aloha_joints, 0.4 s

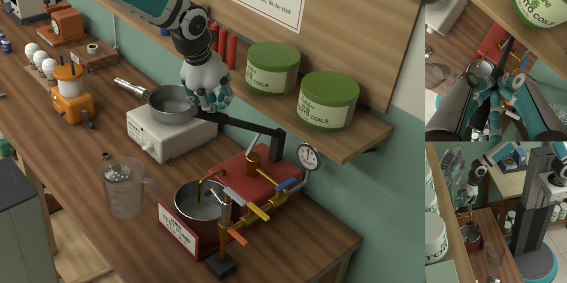R joints 90 26 100 0 32 108, 63 -634 416, 0 -37 -93, -95 28 -11, 14, tips 0 -16 146, 15 -5 147, 10 13 147, -9 10 145, -16 -5 147. Torso joints 913. Camera -654 19 1076, 58 -53 -63, -64 -76 5
[1.565, 0.458, 1.747, -0.005, 0.557, 1.891, 0.09, 0.000, -0.016, 0.146, 0.015, -0.005, 0.147, 0.010, 0.013, 0.147, -0.009, 0.010, 0.145, -0.016, -0.005, 0.147, 0.913]

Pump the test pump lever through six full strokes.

[1.565, 0.513, 1.920, 0.002, 0.355, 1.886, 0.11, 0.000, -0.016, 0.146, 0.015, -0.005, 0.146, 0.010, 0.013, 0.146, -0.011, 0.016, 0.148, -0.015, -0.005, 0.147, 0.912]
